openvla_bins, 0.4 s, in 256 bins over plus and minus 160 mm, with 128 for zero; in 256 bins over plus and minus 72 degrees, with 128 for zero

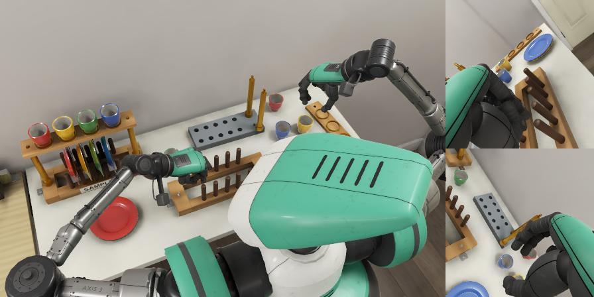R 236 -115 1074, -2 60 80, -78 -51 36, 36, tips 15 22 124, 24 72 125, 7 72 125, -10 40 66, -22 39 59. L -55 84 1158, 25 43 87, -88 48 1, 0, tips 21 -44 80, 17 -46 124, 6 -44 75, -10 -40 66, -23 -39 60. Base. Camera 1946, 2 -60 -80

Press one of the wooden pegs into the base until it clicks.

128 128 128 128 128 128 95 128 128 128 128 128 128 128 128 128 128 128 128 128 128 128 127 137 140 128 128 128 0 128 128 128 128 128 128 128 128 128 128 128 128 128 128 128 128 128 128
